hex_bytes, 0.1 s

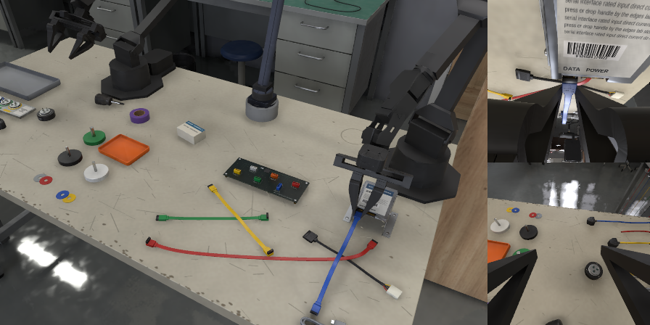R -495 457 1041, -35 61 -71, -92 -11 36, 66. L 239 588 569, -24 85 -46, 88 -1 -48, 13. Camera 659, 0 63 78, 100 -1 0

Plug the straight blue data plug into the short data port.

80080080080080080000080A8027FA8008007F0F4F
